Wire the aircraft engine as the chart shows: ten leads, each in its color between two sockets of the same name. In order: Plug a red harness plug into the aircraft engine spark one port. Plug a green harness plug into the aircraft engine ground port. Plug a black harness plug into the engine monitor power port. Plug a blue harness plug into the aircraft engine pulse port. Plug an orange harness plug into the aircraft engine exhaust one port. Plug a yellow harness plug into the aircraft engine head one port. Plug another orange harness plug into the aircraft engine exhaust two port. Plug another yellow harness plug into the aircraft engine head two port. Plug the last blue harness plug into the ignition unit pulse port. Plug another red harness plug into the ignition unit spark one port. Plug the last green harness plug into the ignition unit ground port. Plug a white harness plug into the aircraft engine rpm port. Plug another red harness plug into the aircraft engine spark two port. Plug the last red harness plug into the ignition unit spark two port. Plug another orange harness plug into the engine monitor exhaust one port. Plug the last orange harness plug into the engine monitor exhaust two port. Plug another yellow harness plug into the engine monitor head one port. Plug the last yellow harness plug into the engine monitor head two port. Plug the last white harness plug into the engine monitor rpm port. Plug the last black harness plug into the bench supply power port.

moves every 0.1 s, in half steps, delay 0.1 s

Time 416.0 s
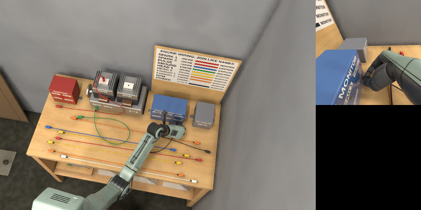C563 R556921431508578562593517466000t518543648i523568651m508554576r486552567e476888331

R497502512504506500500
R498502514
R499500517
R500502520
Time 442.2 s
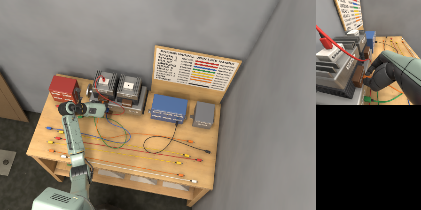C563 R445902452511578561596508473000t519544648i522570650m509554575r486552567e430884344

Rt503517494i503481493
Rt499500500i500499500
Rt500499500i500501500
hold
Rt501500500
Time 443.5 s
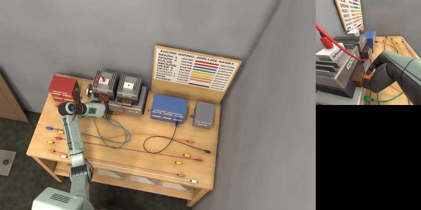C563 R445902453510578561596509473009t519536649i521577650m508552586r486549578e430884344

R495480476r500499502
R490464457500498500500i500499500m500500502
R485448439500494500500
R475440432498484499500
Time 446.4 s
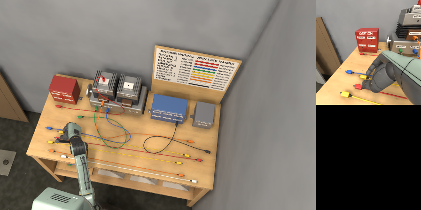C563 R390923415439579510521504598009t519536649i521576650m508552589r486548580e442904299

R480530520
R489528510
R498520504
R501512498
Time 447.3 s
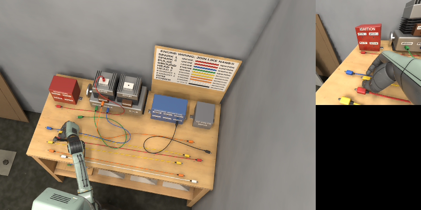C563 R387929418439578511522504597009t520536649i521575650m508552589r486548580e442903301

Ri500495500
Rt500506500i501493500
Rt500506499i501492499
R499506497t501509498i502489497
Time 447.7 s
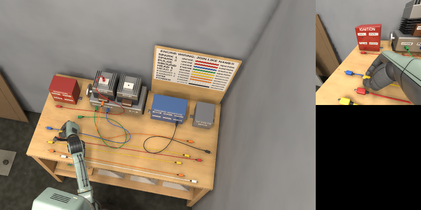C563 R387929419439578511522503597001t520542649i521571652m508552589r486548580e442903301

Rt502524492i504475491m500500497r500501497
R499502497t504536485i507464483m500500496r500500496
R499484497501504498500t504538482i507462480m500500496
R499458497502508496500t505538482i508461480m500500496r500500497
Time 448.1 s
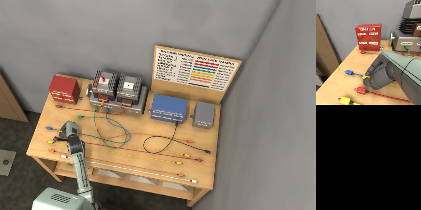C563 R387929418439579511523504597000t519543649i521569651m508553586r486549576e441903300

R501426498502522496500t504532487i506467485m500500496r500500497
R507402499504536495500t504531487i506468485m500500496r500500497
R515390500506546492500t505535485i507465483m500500496r500501497
R526386505507554490500t506538482i507461480m500500496r500501497
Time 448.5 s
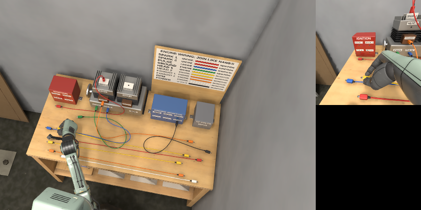C563 R388911418446580526543500590000t518543649i522569651m508553581r486549573e438903303

R540388509507556490500m500500497r500501497
R547392512506556492500m500501497r500501497
R555400515506558492500
R557410518507560490500
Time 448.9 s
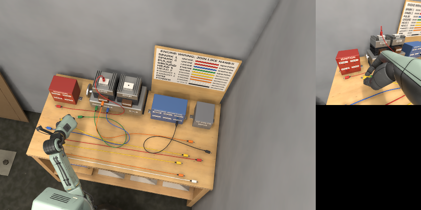C563 R398887421467581549576492564000t518544649i522569651m508554576r486550569e428899315

R561424520507560490500t507537483r500502499
R567438522505560489500
R573458527505560489500
R579478530507560488500
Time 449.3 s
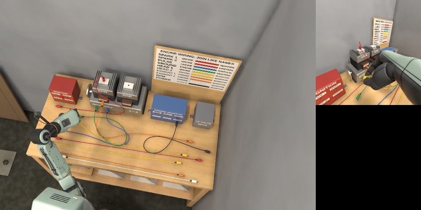C563 R414871427498579561596484524000t517544649i522569651m508554576r486552567e419891329

R583508534507560488500
R586536537507556490500
R580554548506546492500
R565560556502534494500
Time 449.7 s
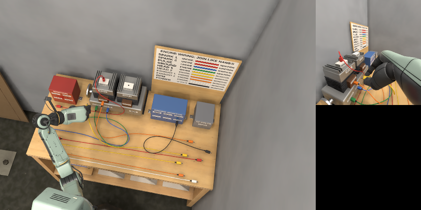C563 R434875434531575559595476481000t517544649i522569651m508554576r486552567e420886338

R543548558502520496500
R524532556
R511516544
R506504531
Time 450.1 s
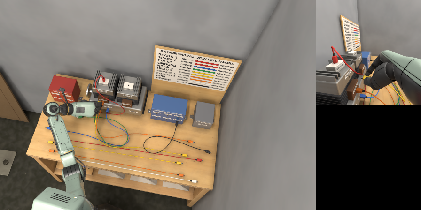C563 R443884447540573555591474468000t517544649i522569651m508554576r486552567e421880347

R503498523
R502500520t507532487i506467485
Rt505525491i504474489m500501498r500500499
Rt505519494i503480493
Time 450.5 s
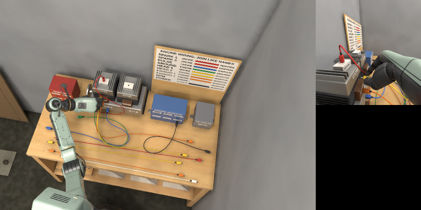C563 R443885452540573555591474468000t518544649i522570651m508554576r486552567e421877349

R500500500t503519493i501479492m500500499
Rm500500501
hold
hold
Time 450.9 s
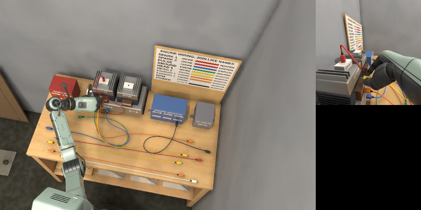C563 R443885452540573555591474469000t517543649i521570651m508555575r486552566e421878349

hold
R502498501502506501500
R500498504504512500500
R499500506505514498500
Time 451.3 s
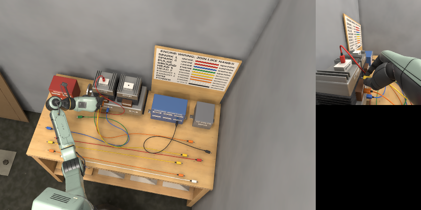C563 R444885452542572555590475464000t517543649i521570651m508555575r486552566e421876351

R500500509505514498500
R503500512504510500500
R504498517502506501500
R504500517
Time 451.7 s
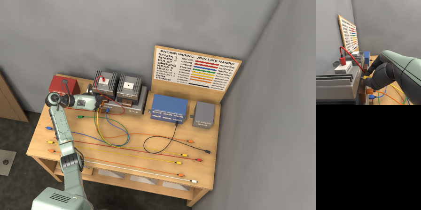C563 R444885455547570553586475456000t517543649i521570651m508555575r486552566e419871356

R503500514
R501500507t505521493i504477492r500500501
Rt505525491i505474489
Rt506528489i506470487
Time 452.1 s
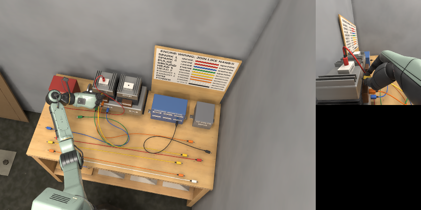C563 R444884457547570553586475456000t516543649i521570651m508555575r486552567e419869357

Rt506532487i506467485
R500502504t507537484i507463482
R501502507503498499500t508538483i508461480
R502504512504498500500
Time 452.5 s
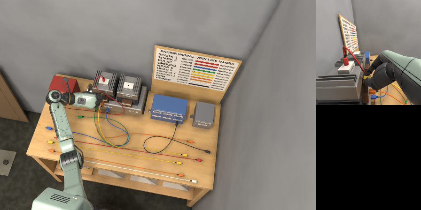C563 R445884457547570554586475456000t515544648i522569651m508555575r486552567e419869357

R503504514504498500500
R504504517
R503504519
R502504520
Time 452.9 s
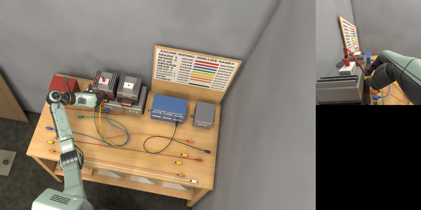C563 R445884459548568555586476456000t513545648i521569651m508555575r486552567e419868358

hold
hold
R500506504
R499506497
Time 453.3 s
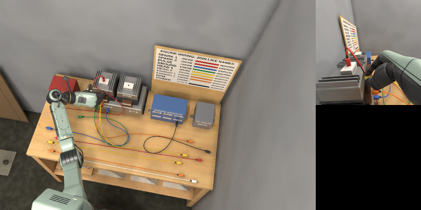C563 R445884459547568555586476456000t513545648i521569651m508555575r486552567e419868358

R499506497
R498504499
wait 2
Rt509533486i506465483m500499501r500499501
Rt507517494i503481492m500500502r500498505
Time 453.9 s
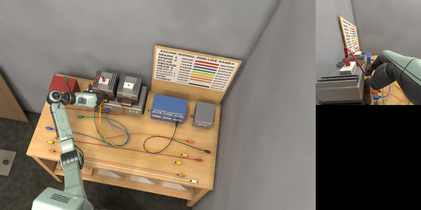C563 R445884458547568556586476456000t514545648i522569651m508554575r486552568e420869357

Rt506499499i500500498m500496509r500499506
Rt505492500i498507499m500498512r500497509
Rt505492500i498507499r500498508
Rt504492501i498506500m500502504
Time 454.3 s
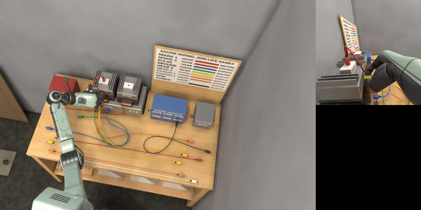C563 R445885458547569555587476456004t517540647i521575650m508552587r486548578e420869357

Rt505493501i500502500m500501502
hold
Rt505494502i500499500
hold
R493492495t505494502
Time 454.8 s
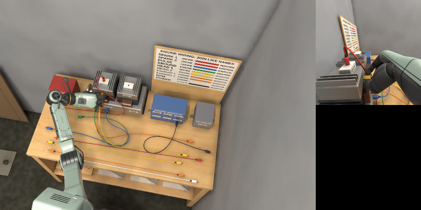C563 R445885458547569555587476456008t518537648i521577650m508553589r486548580e420869357

R485480480t506494502
R475470461500498500500
R467460440500494500500t499502500
R462458431499490502500t496504499
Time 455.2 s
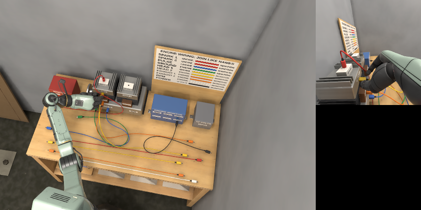C563 R439878450545569557588476459013t523532650i521576650m508553589r486548580e418875351

R466466433497484501500t496504499
R469474436497478501500
R469478436497476503500
R467478431495472502500
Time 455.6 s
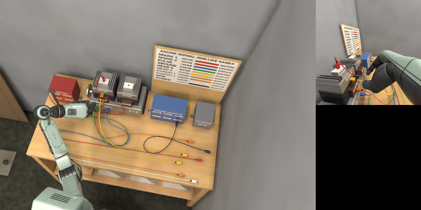C563 R431872435534571562594478474010t519536649i521576650m508553589r486548580e417884339

R463478425495468502500
R462480422494466504500
R459482419494462504500
R454486415494458504500
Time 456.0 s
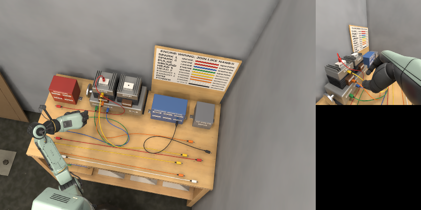C563 R422867418514574565598480502010t519536649i521576650m508553589r486548580e419893325

R449492411493452506500
R442500407491446507500
R442518414491442507500
R444538428491440507500
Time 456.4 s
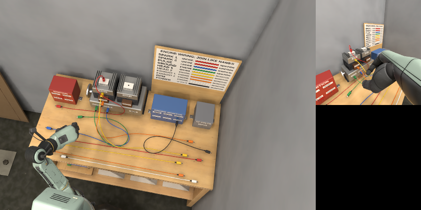C563 R408868398485578561590486541010t519536649i521576650m508553589r486548580e425899309

R445558446490440509500
R445576461490440509500
R448592473490440509500
R451600481492442509500
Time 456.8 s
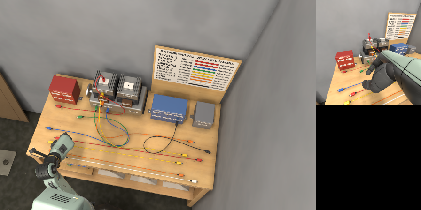C563 R395884388457581541563494577010t519536649i521576650m508553589r486548580e440904292

R455608489492444509500
R456614496492446509500
R462610501494454508500
R472600503495466507500
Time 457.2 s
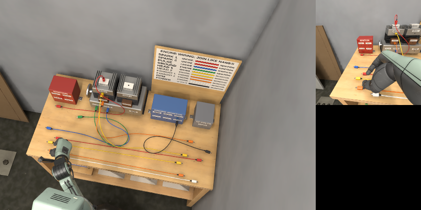C563 R385908385442580515528502596010t519536649i521576650m508553589r486548580e449905279

R484580502496478505500
R493558501
R500534500
R500514500502500501500
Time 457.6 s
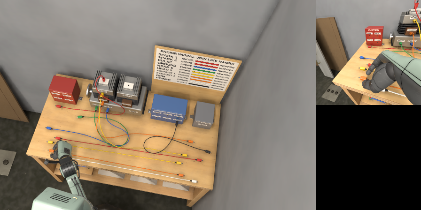C563 R382921385439579508518504598010t519536649i521576650m508553589r486548580e450904276

hold
hold
R499502502
R489510510
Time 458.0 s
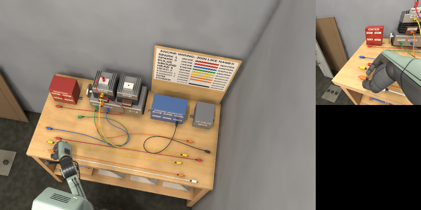C563 R382922385439579508518504598010t519536649i521576650m508553589r486548580e450904276

R478518521498502499500
R478526521
R482530516
R491526507
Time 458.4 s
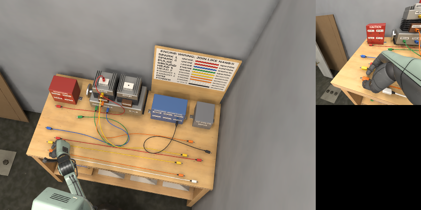C563 R377927389439579508518505598010t519536649i521576650m508553589r486548580e448905280

R499520502
R502512501
hold
hold
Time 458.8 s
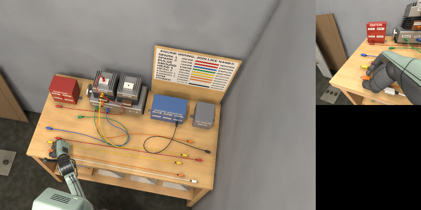C563 R377929390439579508518504598009t520536649i521575650m508553589r486548580e449905280

Rt500504500i500498501
R501504498t500505500i500497501
Rt499505500i500496500
Rt500505500i501493500
Rt500505500i501493500
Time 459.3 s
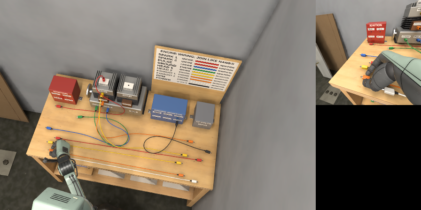C563 R377929390439579508519504598003t520541649i521572651m508553589r486548580e449905280

Rt500502499i500497499
R498506499t501514495i502486494m500500498r500500498
R498502499t503527489i505473488m500500496r500500496
R499482497498504499500t504536484i507465483
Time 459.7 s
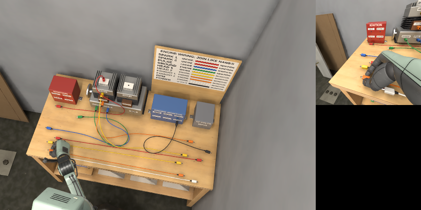C563 R377929390439579508519504598000t520542648i521569650m508553587r486549578e449905280

R501456498499510502500t503532486i506469485m500500496r500500496
R504426500501524503500t503526490i505474489m500500496r500500497
R511404500501538503500t504529488i506471487m500500496r500500497
R524392504505546504500t505532486i506468484m500500496r500501497
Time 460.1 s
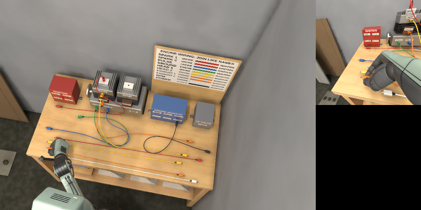C563 R379914390440578519536504593000t519543648i521569650m508553582r486549573e448905282

R542392509510550507500t505534485i507466483m500500496r500501497
R556396516514550508500m500500497r500501497
R566404518516550509500m500500497r500501497
R574410521518550508500m500501497
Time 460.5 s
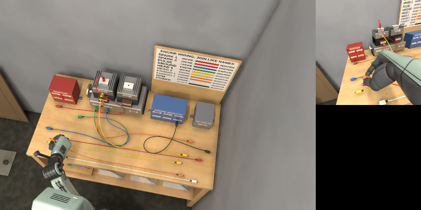C563 R391891394448570549568500573000t519543648i522569650m508553578r486550569e444905287

R577414524518550508500
R582418527517550507500r500501499
R588426529514550508500
R595440532513548510500
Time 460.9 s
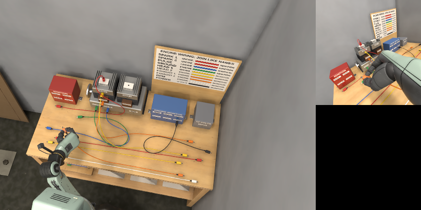C563 R410872401467560573590498543000t519543648i522569650m508554576r486551568e438904296

R602456536509546510500
R609482541502540510500
R612506542498536510500
R609528541491534511500
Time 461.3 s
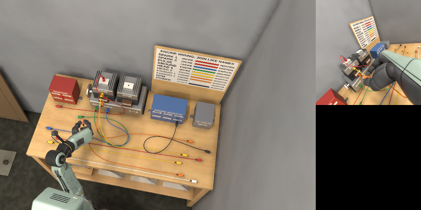C563 R434867410485556582599505514000t519543648i522569650m508554575r486551568e436902305

R605546539484532511500
R601558537480532511500
R598566536478530510500t507534484
R593572536474528509500
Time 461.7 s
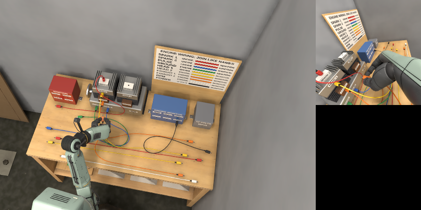C563 R457880418498566575598514490000t519543648i521569650m508554575r486551568e440900314

R589574536474528509500
R579574545476524509500
R568572555480518506500
R546556559488510503500
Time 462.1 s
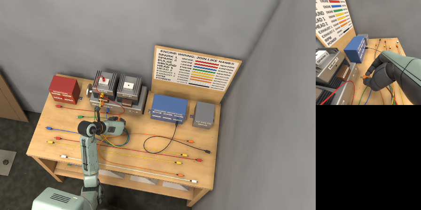C563 R474897428505578562594517470000t519544648i521570650m508554575r486551568e444896326

R526536557495506502500
R511518544
R506506531
R505500524
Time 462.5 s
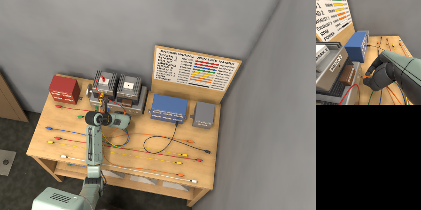C563 R478902438506579560593517467000t519544648i521570650m508554575r486551568e445892333

R505500519t505530487i506469485
Rt505524491i505475489m500500499r500501499
R501500503t504516494i503482493r500501498
Rt504514495i503484494r500501499
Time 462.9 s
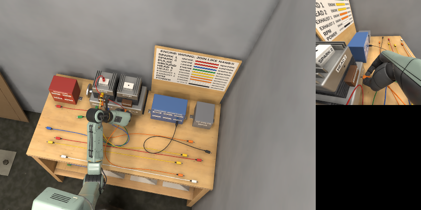C563 R478902441506579560593517467000t520543648i521570650m508554575r486552566e446891335

Rt503515495
Rm500500501r500500501
hold
hold
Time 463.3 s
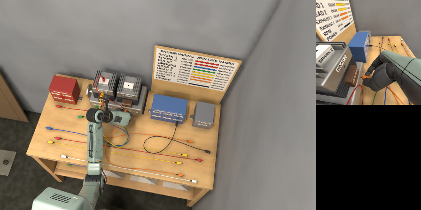C563 R479902441506579560593517468001t520542648i522569650m508554575r486552567e446891335

R499500506501502498500
R500500515503502499500
R501498518503502499500
R503500514
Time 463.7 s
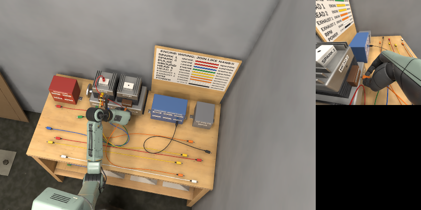C563 R479902443508579561593517467001t520542648i522569650m508554576r486552567e445890337

R503500512
R502500510
R501500507t503518494i502483493
Rt504521493i503479492
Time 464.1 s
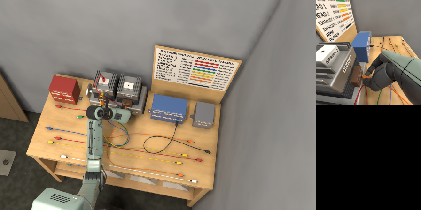C563 R479902445508579561593517466000t519542648i521570650m508554576r486552567e445889339

Rt505525491i505476490
Rt505528489i505473488
Rt505529488i503468485
Rt506531486i500464481
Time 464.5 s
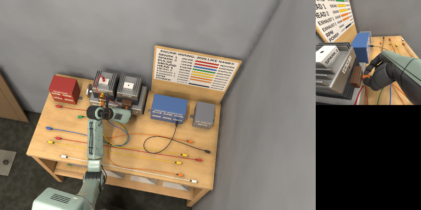C563 R479902445508578561593517466000t518545648i524570650m508554576r486552567e445889339

Rt508530487i504467484
Rt509531486
R499502502502500501500t509533485i507466483
R499504506504502500500t507527489i505471487
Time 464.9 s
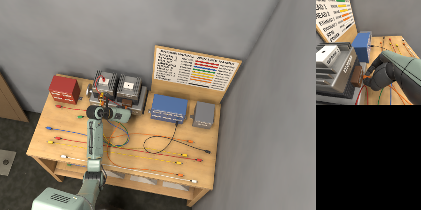C563 R479902445508578562593517466000t519544648i521570650m508554576r486552567e445889339

R500504511504504500500t507526490i505472488
R502504516t508529487i506469485
R503504519t509532485i506465482
R502504520
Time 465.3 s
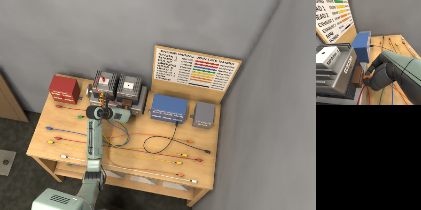C563 R479902447510577563592518465000t518545648i522570650m508554576r486552567e445889339

R501504518i506466483
hold
R500504511
R499504502
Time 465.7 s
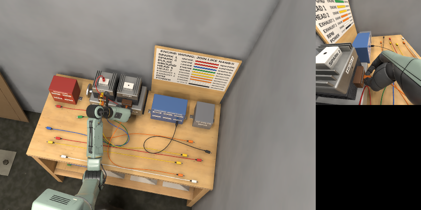C563 R479902447510577563592518465000t517545647i522571650m508554576r486552567e445888340

R498504499
R498504499
hold
R497504501500500500500t510531486i506465483
